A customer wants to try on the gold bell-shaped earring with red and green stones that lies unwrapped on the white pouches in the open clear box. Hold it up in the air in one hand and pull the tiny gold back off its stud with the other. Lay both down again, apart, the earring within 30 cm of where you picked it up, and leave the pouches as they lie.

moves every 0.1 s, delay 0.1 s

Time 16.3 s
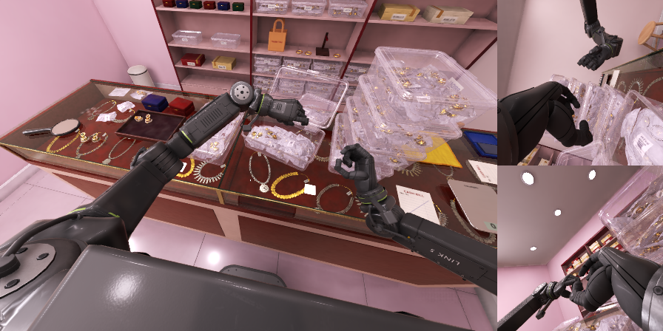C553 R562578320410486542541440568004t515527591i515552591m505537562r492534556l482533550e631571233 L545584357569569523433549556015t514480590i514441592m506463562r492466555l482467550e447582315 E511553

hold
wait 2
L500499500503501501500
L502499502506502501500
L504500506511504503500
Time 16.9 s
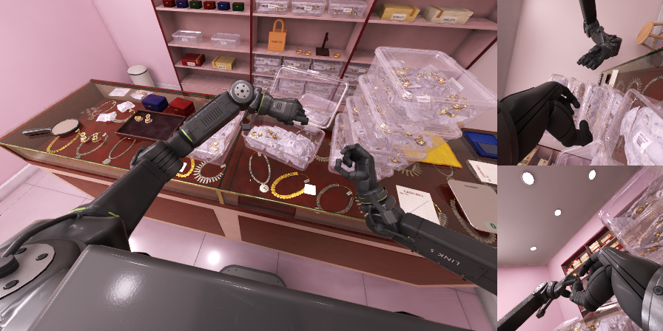C553 R562578320410486542541440568004t515527591i515552591m505537562r492534556l482533550e631571233 L545584358568569523433548556015t514480590i514441592m506463562r492466555l482467550e447581315 E511553

L506500509515506504500
L507501511519507505500
L508501513521508505500e516483508
L508501513521508505500
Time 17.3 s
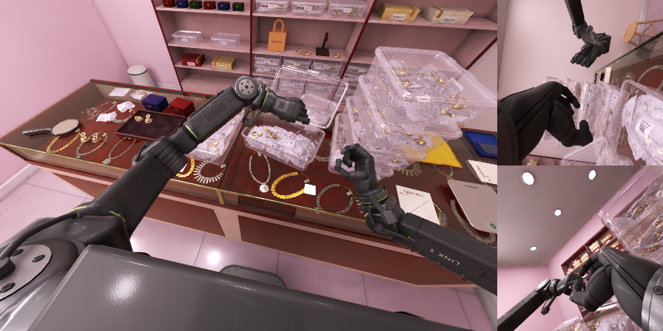C553 R562578320410486542541440568004t515527591i515552591m505537562r492534556l482533550e631571233 L547584361567568530434536566015t514480590i514441592m506463562r492466555l482467550e451579317 E511553

L508500514522508505500
L508500513522508505500
L508500513522509506500
L508500513522509506500
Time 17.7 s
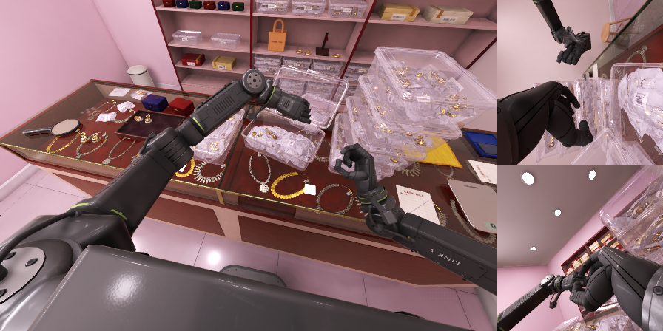C553 R562578320410486542541440568004t515527591i515552591m505537562r492534556l482533550e631571233 L550585366567563539440515578015t514480590i514441592m506463562r492466555l482467550e456573319 E511553

L508501514522509506500
L508501514522508505500
L508501514522508505500
L508500514522508505500
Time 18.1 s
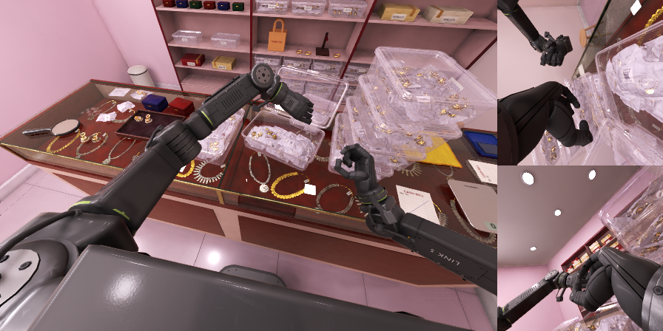C553 R562578320410486542541440568004t515527591i515552591m505537562r492534556l482533550e631571233 L553585371567557547448491585015t514480590i514441592m506463562r492466555l482467550e461569320 E511553

L508501514522508506500
L508501514523508506500
L508501514522508506500
L508500513522508505500
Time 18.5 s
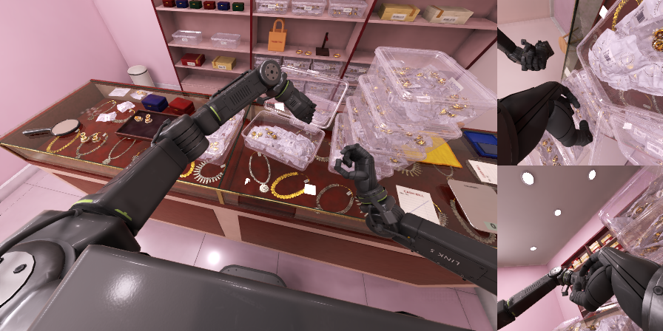C553 R562578320410486542541440568004t515527591i515552591m505537562r492534556l482533550e631571233 L556585376569549554457467584015t514480590i514441592m506463562r492466555l482467550e467565320 E511553

L507501512520508505500
L505501510517506504500
L503500507512505503500
hold
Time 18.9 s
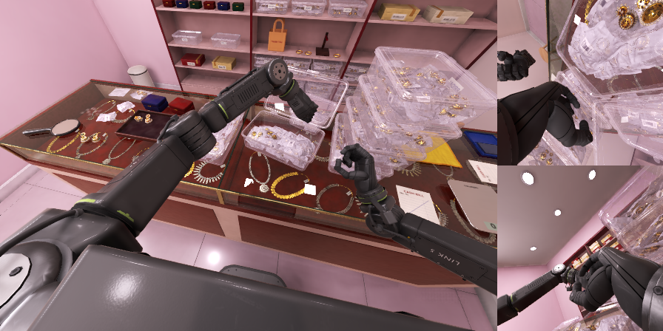C553 R562578320410486542541440568004t515527591i515552591m505537562r492534556l482533550e631571233 L559586381571540558467446578015t514480590i514441592m506463562r492466555l482467550e472562320 E511553

hold
L499499499501500500500
hold
hold
E498500
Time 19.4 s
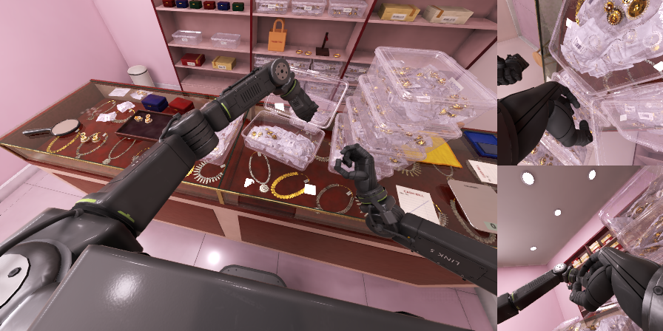C553 R562578320410486542541440568004t515527591i515552591m505537562r492534556l482533550e631571233 L560586382572537558470441575015t514480590i514441592m506463562r492466555l482467550e473562320 E511553

E483504
E456511
E421521
E389529
E365535
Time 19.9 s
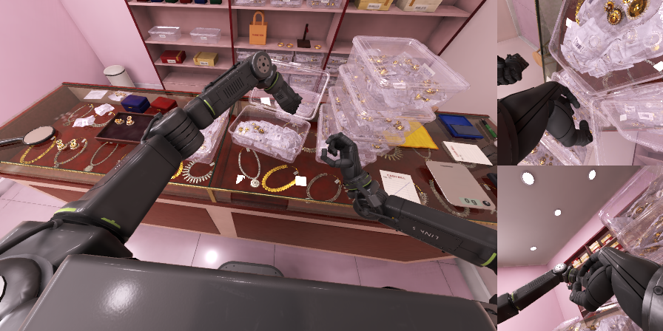C555 R550578328405486529532440573004t515527591i515552591m505537562r492534556l482533550e630570250 L539585388563537568460441570015t514480590i514441592m506463562r492466555l482467550e461561315 E503555

E355538
E358537
L499499498 E376532
E407524
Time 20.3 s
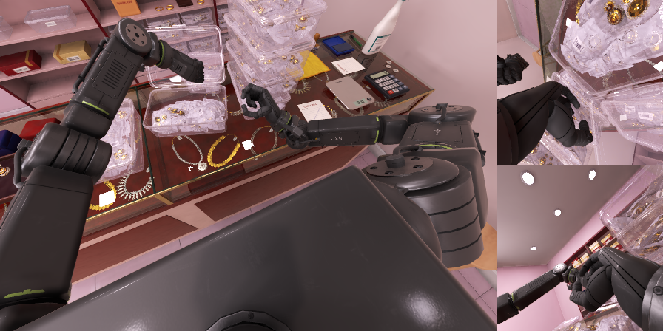C564 R492575339405486474487440579004t515527591i515552591m505537562r492534556l482533550e601568317 L450583385517537591429441537015t514480590i514441592m506463562r492466555l482467550e424559281 E470564

E444514
hold
hold
hold
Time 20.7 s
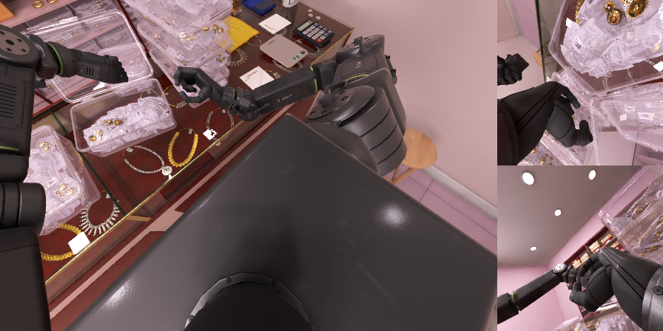C568 R461574332418486445463440571004t515527591i515552591m505537562r492534556l482533550e571567345 L407582362488537592420441513015t514480590i514441592m506463562r492466555l482467550e414558255 E452569

hold
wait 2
L497502495500500502500
L492505490499501503500
L484509484497502506500
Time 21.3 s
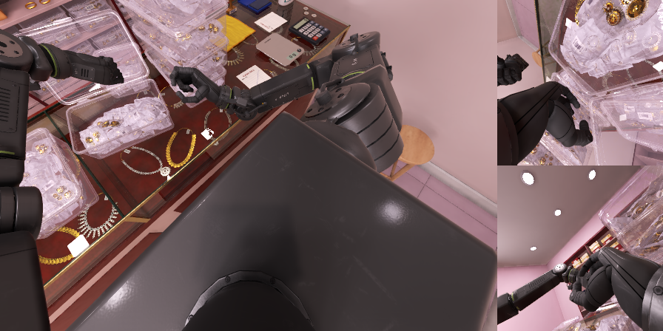C568 R460574331418486444462440570004t515527591i515552591m505537562r492534556l482533550e570567346 L405582361486537592421440512015t514480590i514441592m506463562r492466555l482467550e414558254 E451569

L479512480496502508500
L480512480495502508500
L484510483496502507500
L490505489
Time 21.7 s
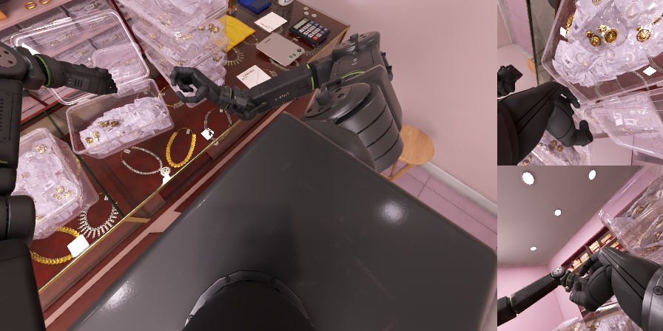C568 R460574331418486444462440570004t515527591i515552591m505537562r492534556l482533550e570567346 L399586355485540590426435517015t514480590i514441592m506463562r492466555l482467550e411559251 E451569

hold
L499500497
hold
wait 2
L502497494499498498500e496496495
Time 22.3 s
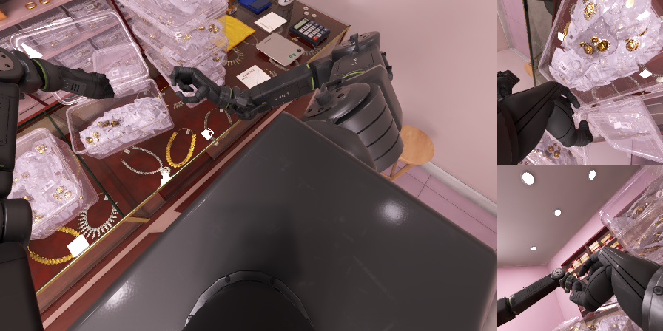C568 R460574331418486444462440570004t515527591i515552591m505537562r492534556l482533550e570567346 L397587353485541590428433519015t514480590i514441592m506463562r492466555l482467550e410559250 E451569

L505494488498496496500e491498489
L509490477496492493500
L514487468494489489500
L516484461492487487500
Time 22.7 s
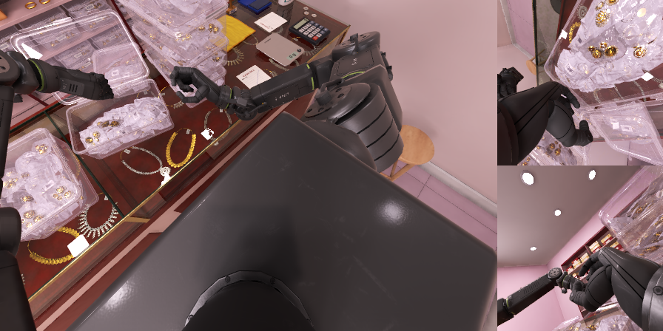C568 R460574331418486444462440570004t515527591i515552591m505537562r492534556l482533550e570567345 L398586349482544588424437516015t514480590i514441592m506463562r492466555l482467550e407559246 E451569

L518483458491486485500
L518485457490485484500
L518489457490485484500
L517494457490484484500
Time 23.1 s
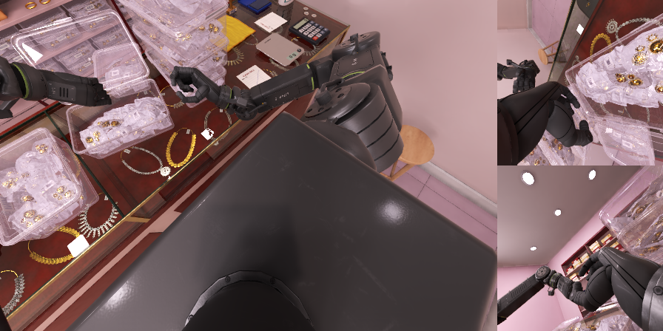C568 R460574331418486444462440570004t515527591i515552591m505537562r492534556l482533550e570567346 L404581337476556579413451508015t514480590i514441592m506463562r492466555l482467550e401560235 E451569

L516497457490484484500e486497466
L515498456490484483500e486493465
L515498456490485483500e487491465
L515499456490485483500e491498468
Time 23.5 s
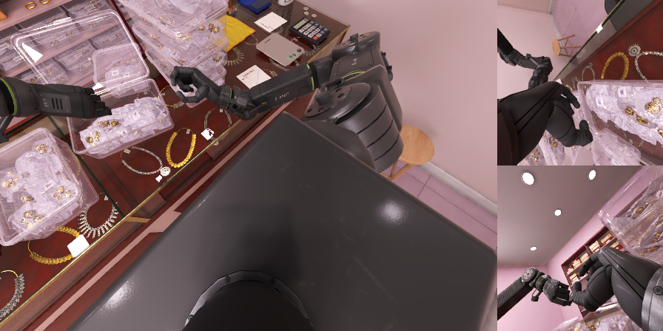C568 R460574331418486444462440570004t515527591i515552591m505537562r492534556l482533550e570567346 L409580323474568568405468496015t514480590i514441592m506463562r492466555l482467550e396560224 E451569

L515499457490485484500e493500468
L515499457490484484500
L515499458490484484500
L515499457490484483500
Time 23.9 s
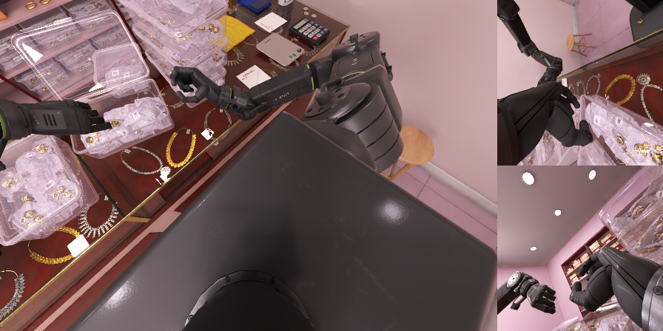C568 R460574331418486444462440570004t515527591i515552591m505537562r492534556l482533550e570567346 L414581309476579556403484482015t514480590i514441592m506463562r492466555l482467550e393559213 E451569

L515499458490485483500
L515499457490485483500
L514499458490485484500
L514500457489484484500
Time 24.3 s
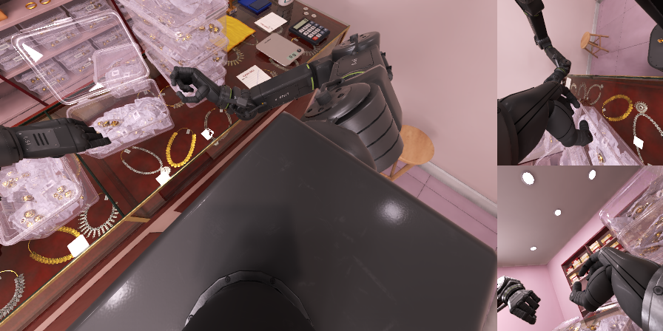C568 R460574331418486444462440570004t515527591i515552591m505537562r492534556l482533550e570567346 L419581295483588543406498466015t514480590i514441592m506463562r492466555l482467550e393560202 E451569

L514500457490484484500
L514499458490484484500
L514499458490485484500
L514500458490485484500
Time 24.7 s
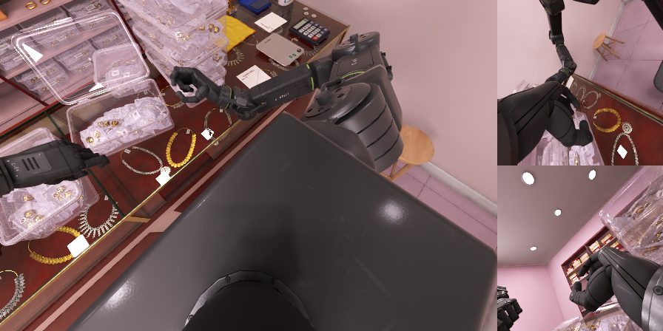C568 R459574332418486444462440570004t515527591i515552591m505537562r492534556l482533550e570567346 L424581281492595531414510449015t514480590i514441592m506463562r492466555l482467550e393559189 E451569

L514500458490485484500
L513500459490485485500
L513500461491486485500
L511500468492488488500
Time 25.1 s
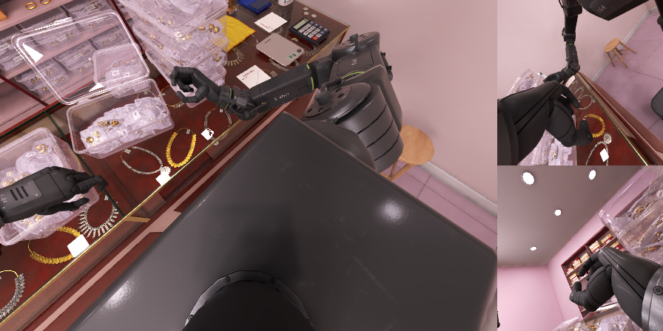C568 R459574332418486444462440570004t515527591i515552591m505537562r492534556l482533550e570567346 L428581268505598520427517434015t514480590i514441592m506463562r492466555l482467550e397557175 E451569

L508500477494492491500
L505500486496495495500
hold
hold
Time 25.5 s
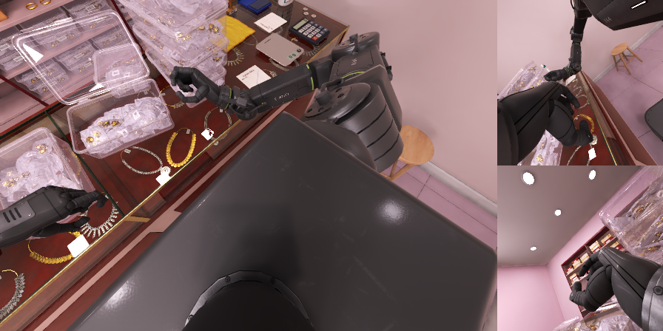C568 R459574332418486444462440570004t515527591i515552591m505537562r492534556l482533550e570567346 L431581260513598515435520426015t514480590i514441592m506463562r492466555l482467550e400554166 E451569

hold
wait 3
L500500500
hold
hold
